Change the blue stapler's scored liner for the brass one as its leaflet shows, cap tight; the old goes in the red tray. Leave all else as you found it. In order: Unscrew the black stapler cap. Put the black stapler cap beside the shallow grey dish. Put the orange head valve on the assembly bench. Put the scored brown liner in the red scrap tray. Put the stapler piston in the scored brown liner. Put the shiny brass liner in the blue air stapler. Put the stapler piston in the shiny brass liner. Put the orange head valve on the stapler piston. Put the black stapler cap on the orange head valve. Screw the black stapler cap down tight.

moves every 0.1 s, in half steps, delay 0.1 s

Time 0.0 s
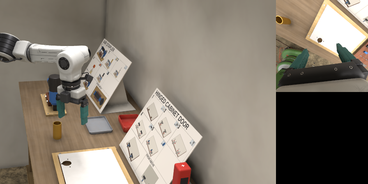C523 R451676586505600502587496452094e379625631

hold
R497486503
R495464509
R490442531500496500500
R481432555500494500500
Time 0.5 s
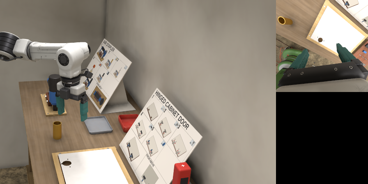C523 R450670589505600502588496452094e379624634

R473434580499492502500
R467444593500490503500e475486581
R462456602500490503500e472470594
R461464606500490503500e465458602
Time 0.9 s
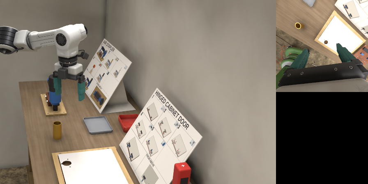C523 R444658607505600502591496458094e374620650

R461472609499490502500e459452602
R461478609499490502500e453452597
R459484609499490504500e450458586
R460486608499488504500e443464578
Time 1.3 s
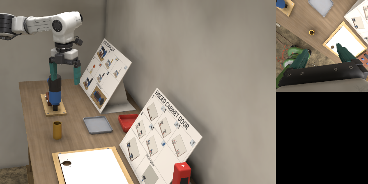C523 R436653630504600502594497465094e365611671

R461490609499488502500e441470571
R460492611499490502500
R460496611499490502500
R461500609500490503500
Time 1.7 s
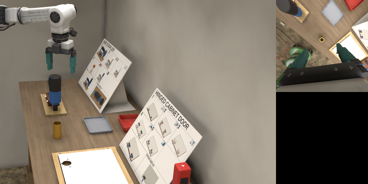C523 R428652653503600501596498472094e352608684

R461504609500488503500
R461506609499488502500e445498537
R460510608499490502500e440496536
R460514608499490502500
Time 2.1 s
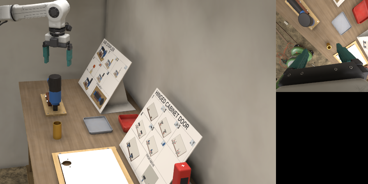C523 R420653676501600500598499480094e340608692

R462524605500490503500
R465532599502490501500
R473538577500492500500
R482538548500494500500
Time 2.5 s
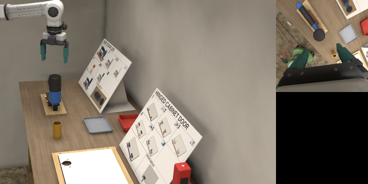C523 R414658694500600500599500486094e333609696

R492528522
R496512507
hold
hold
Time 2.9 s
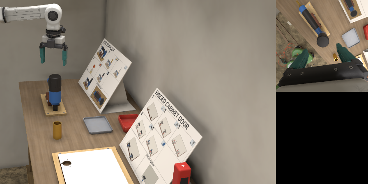C523 R412663699500600500599500488094e330612696

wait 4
R500498497
hold
hold
hold
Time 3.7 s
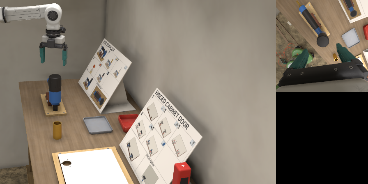C523 R412663698500600500599500488094e330612696

R499500502
R496500502 B501499499
R492500503 B502498499
R490500505 B502497499
R485498508 B503497498
R482498508500498500500 B504496497
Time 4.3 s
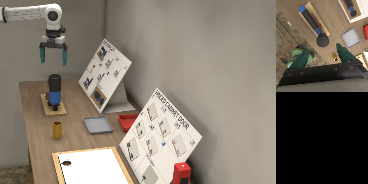C523 R412663699500600500599500488094e330612696

R480500511 B505494497
R475500510 B506494496
R471500515500498500500 B506493495
R469500518e470496511 B507492495
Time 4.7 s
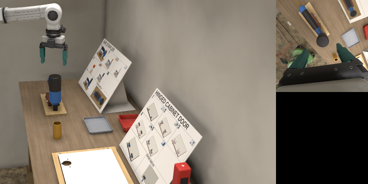C523 R413663698500600500599500487094e330613696

R466498515500498500500 B507492495
R464498517500498500500 B508491495
R460498519 B509491495
R460500521499498502500 B509490494
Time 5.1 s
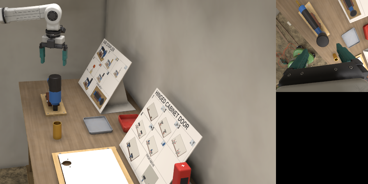C523 R412663698501600500599499488094e330613695

R456500523499496502500 B509489493
R456500520 B510489493
R455500522500498500500 B511489493
R452500525500496500500 B511488493
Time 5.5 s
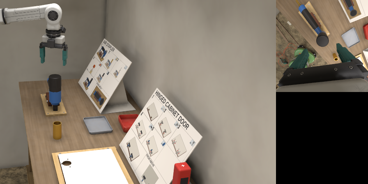C523 R412663698500600500599500488094e330615693

R452498525 B511487492
R452498525500496500500 B511488492
R451500526 B511488492
R448500527500498500500 B511487492
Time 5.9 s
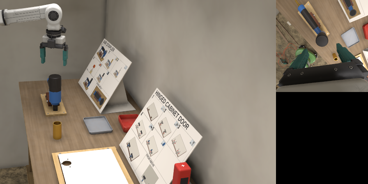C523 R413663698500600500599500488094e331615691

R451500524502498501500e455496503 B511487493
R449498525500496500500e455494503 B511488493
R449498525500496500500 B511488492
R452500525 B511488492
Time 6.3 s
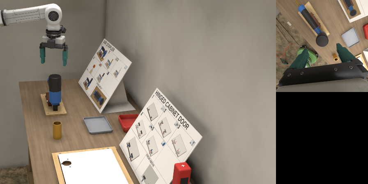C523 R413663698501600500599500488094e331615687

R454500523500498500500 B511488493
R452500525499496502500 B511488493
R455498522 B510489493
R458498522500498500500 B509489493
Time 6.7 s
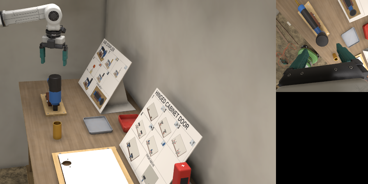C523 R413663697500600500599500487094e332616683

R458498522500496500500 B509490494
R463500518 B509490494
R465500520500498500500 B509491494
R467500517500498500500 B508492495
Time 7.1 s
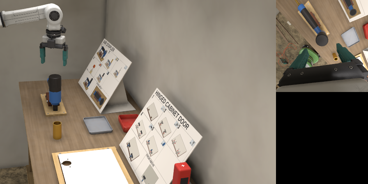C523 R413663697500600500599500487094e333616680

R469500518500498500500 B507492495
R473500513 B506493496
R474498512500498500500 B505494496
R477498512 B505494497
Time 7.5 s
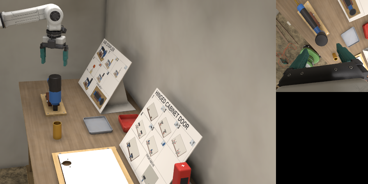C523 R413663697500600500599500487094e334617677

R482500508 B505495497
R486500507 B504496497
R488500505
R492498503 B501498499
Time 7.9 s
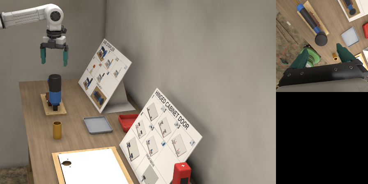C523 R413663697500600500599500487094e334617674

R495500503500498500500
hold
hold
hold
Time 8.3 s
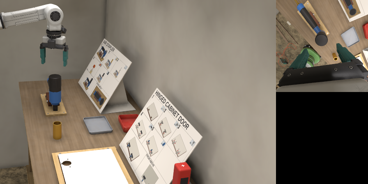C523 R413663697500600500599500487094e335617674

hold
R502510510500502500500
R504524517500506500500
R502536513
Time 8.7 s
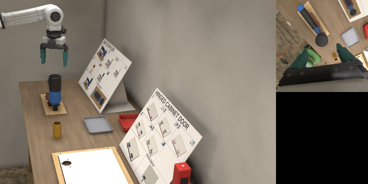C523 R413666699500600500599500486094e335617674

R502542504
R500546500
R500548500
R498548499
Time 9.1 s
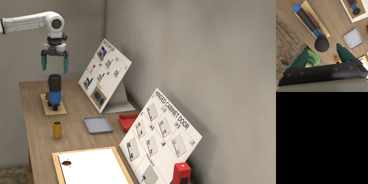C523 R414674699500600500599500485094e336621673

R500546500
R500546500
R500544500
R498536499
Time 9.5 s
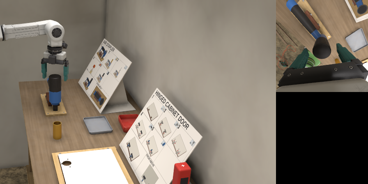C523 R414684699500600500599500485094e336626671

R500526500500500500460
R500514500502500501460
R500506500502500501460
hold
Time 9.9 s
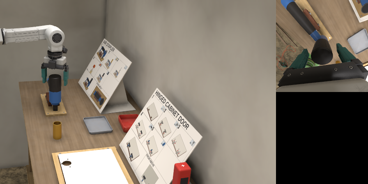C523 R414689699499600500599501485094e337629669

hold
R501498498498500499460
R500498500500500500460
R498500499500500500460
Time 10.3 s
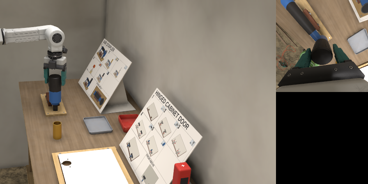C523 R414689699500600500599500485063e337629669

R498500499500500500460
R501500498500500500490
R501500498500492500490
R501498498500454500490e500506497
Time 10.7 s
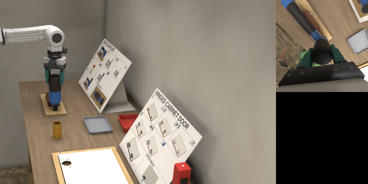C523 R413689699500600500599500487058e336629669

R500498500500412500500
R500498500500390500500
R501498498500384500500
R501498498500384500500e507526485
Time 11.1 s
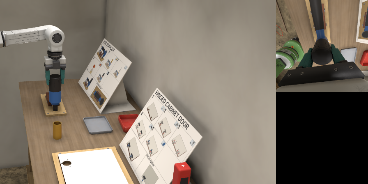C523 R413688699500600500584500554058e337634667

R501498498500386500500
R501496498500386500500
R501496498500386500500
R501496498500386500500
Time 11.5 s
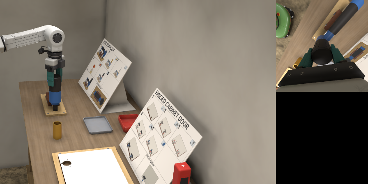C523 R413688699500600500528500596058e339638664

R500496500500386500500e512526484
R500496500500384500500
R500496500500384500500
R503496500500386500500
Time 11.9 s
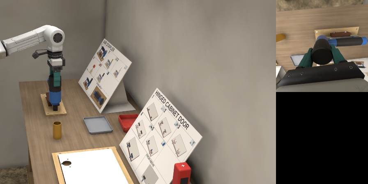C523 R413688699500600500440500580058e342646659

R502496501500388500500e518524482
R502496501500386500500
R500494500502386501500
R500494500502386501500e521522481
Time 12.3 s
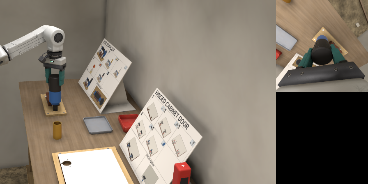C523 R413688699500600500402500521058e345650656

R500494500502386501500
R500494500500386500500
R500494500500386500500e523518483
R500494500500386500500e513508490
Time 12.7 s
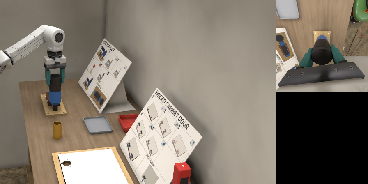C523 R414688699500600500424500435057e351656650

R500494500500386500500e504500498
R500494500500388500500e500498503
R500494500500394500500e500498503
R500494500500432500500
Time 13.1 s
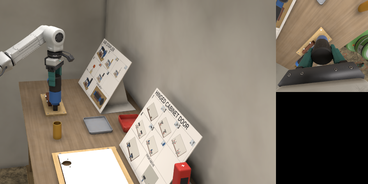C523 R414688699500600500485500401057e352656650

R498494499500474500500
hold
hold
R498494499500500500511
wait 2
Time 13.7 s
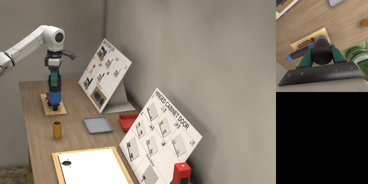C523 R414688699500600500506500400057e352657649

hold
hold
R500500500
R500500500500524500500e488488514
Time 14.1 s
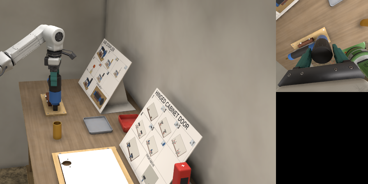C523 R413687699500600500506500400068e352656650

R503498500500568500500e462462538
R500498500502600501500e442432561
R497500500499612502500e445428558
R496502499497614500500
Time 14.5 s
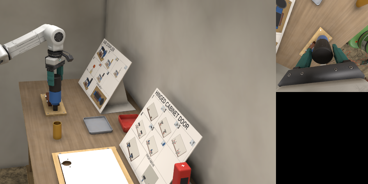C523 R414687699500600501456501410068e345649657

R498502499498614499500e479464524
R500500500500614500500
R500498500500614500500
R500500500500614500500e489468519
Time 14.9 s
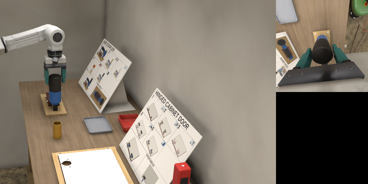C523 R414688699500600500402500481068e339639664

R500500500500612500500
R499498502500612500500
R498500499499614502500e491470516
R500500500500614500500
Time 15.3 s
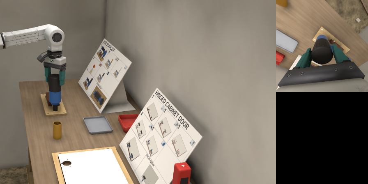C523 R414688699500600501413500550068e337634666

R500500500500614500500
R500498500500614500500e495470515
R500498500500614500500
R500500500500612500500
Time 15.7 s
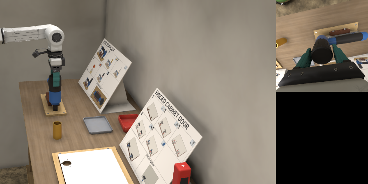C523 R413688699500600501478499598068e336628670

R500500497499612502500
R500500500500614500500
R500500500500614500500
R500500500500614500500
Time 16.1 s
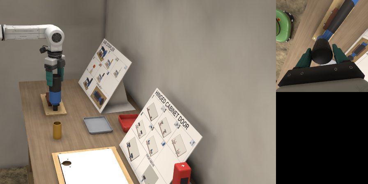C523 R414688699500600500556500583068e336623672

R500498500500614500500
R500498500500614500500
R500500500500614500500e501476508
R500500500500588500460
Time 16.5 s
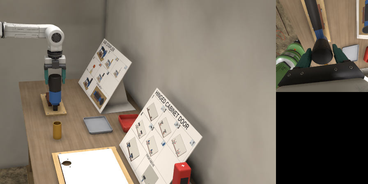C523 R414688699500600500599500515068e336620673

R498500499500546500460
R498498499500512500460
hold
R500500500
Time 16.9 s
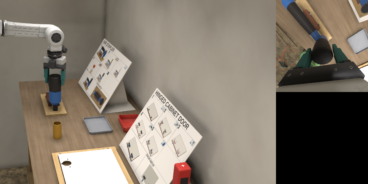C523 R413688699500600500599500485059e336617674

R500500500500500500460
R500500500500500500490
R500500500500500500490
R500500500500476500490
R500500500500432500500
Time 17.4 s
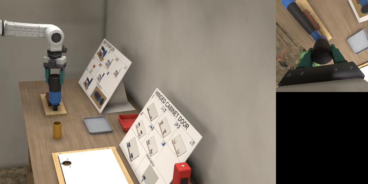C523 R413688699500600500599500485058e336617674

R500500500500400500500e500516494
R500500500500388500500
R500498500500386500500
R500498500500386500500e501522490
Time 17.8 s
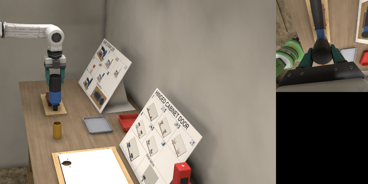C523 R413688699500600500584500554058e336622672

R500498500500386500500
R500498500500386500500
R500498500500386500500e501522490
R500498500500386500500
